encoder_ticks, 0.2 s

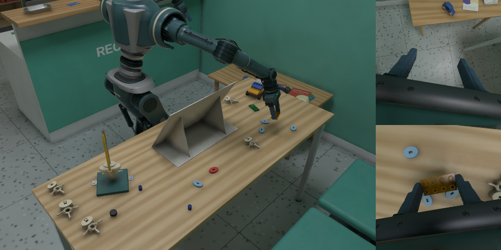R joints 31 88 -65 79 -107 49 73, 336 -672 112, 11 -31 -94, -94 -33 0, 63. L joints 61 44 -47 87 -118 78 9, 618 260 305, 49 -20 -85, -37 -93 1, 78. Torso joints 436. Base. Camera -883 -1320 1006, 55 58 -59, 72 -69 0
2402,3053,1309,2948,834,2602,2882,63,2743,2546,1512,3033,707,2930,2153,78,436,0,0,2048

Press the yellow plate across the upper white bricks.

2443,2991,1347,2907,812,2641,2764,53,2743,2546,1512,3033,707,2930,2152,78,436,0,0,2048
